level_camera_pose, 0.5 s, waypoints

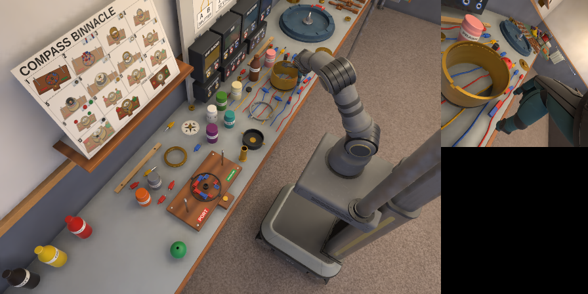R 390 974 992, 3 100 -4, 52 2 86, 42, tips 12 2 104, 13 77 107, 5 37 62. Base. Camera 1069, 1 85 53, 100 -1 0
R597744498503600496552502586042t500500500i500500500m500500500 B500500500

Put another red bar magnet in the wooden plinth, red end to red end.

R602754501500600500558500582032t501500500i500504499m500501500
